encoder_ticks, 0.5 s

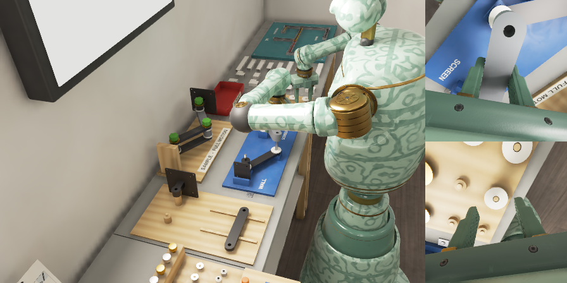R joints 12 76 -26 125 96 -99 -56, 330 -377 56, -1 0 -100, -80 -60 1, 51. L joints 84 2 -94 101 109 -113 82, 369 -50 105, 8 6 -99, 80 59 10, 32. Torso joints 332. Base. Camera -27 1202 1018, 38 -71 -59, -91 -41 -8
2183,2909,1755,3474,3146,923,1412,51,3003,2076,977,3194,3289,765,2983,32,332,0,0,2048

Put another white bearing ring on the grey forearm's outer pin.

2151,2859,1749,3435,3081,940,1383,51,2966,2086,991,3185,3264,769,2971,21,333,0,0,2048
